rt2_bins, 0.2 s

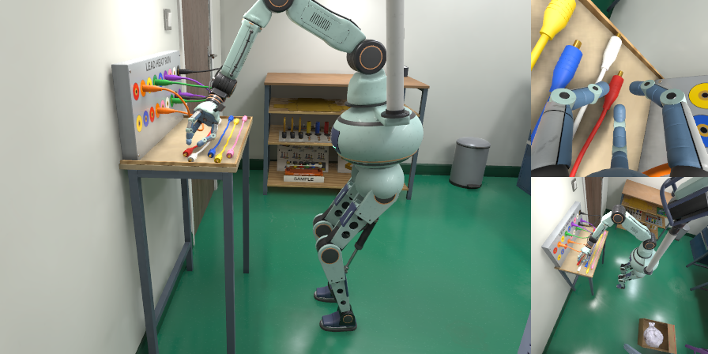R 568 230 868, 34 70 -63, 92 -10 38, 32, tips 0 -24 146, 21 12 147, -21 12 146. Base. Camera 273 1530 1245, 4 -93 -36, -100 -4 1

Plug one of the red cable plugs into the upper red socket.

0 136 135 122 129 127 126 196 128 128 128 128 128 128 128 128 128 128 128 128
